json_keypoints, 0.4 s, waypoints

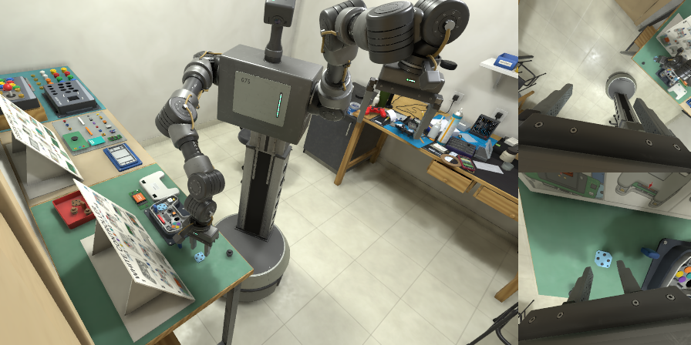R 578 9 42, 0 0 -100, -8 -100 0, 44. L 481 412 617, 0 0 -100, 0 -100 0, 110. Camera 1126 328 914, -74 -21 -63, -37 92 12
{"right": {"points": [578.3, 9.0, 161.8, 581.0, 41.0, 41.9, 575.7, -22.5, 41.8]}, "left": {"points": [481.2, 411.5, 736.7, 481.2, 346.6, 616.6, 481.2, 476.6, 616.7]}}

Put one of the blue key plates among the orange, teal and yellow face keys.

{"right": {"points": [579.0, 9.8, 133.3, 581.8, 41.7, 13.3, 576.5, -21.8, 13.2]}, "left": {"points": [481.3, 411.9, 736.5, 481.3, 346.9, 616.5, 481.2, 476.9, 616.5]}}
